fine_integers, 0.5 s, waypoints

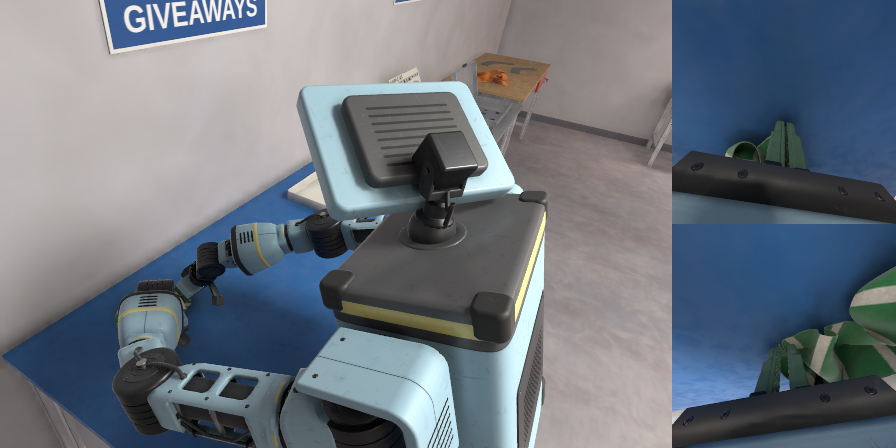R 703 -51 817, 50 1 -86, 0 100 1, 12. L 607 119 819, 13 -4 -99, 37 93 1, 2. Base. Camera -49 547 1694, 38 -74 -56, -86 -50 8
70349,-5051,81676,48,26159,177,1178,60684,11884,81881,5611,29513,-278,179,0,0,0

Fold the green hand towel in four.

70284,-5113,81263,36,26201,147,860,60733,11858,81899,5623,29515,-266,15,-1,-2,0
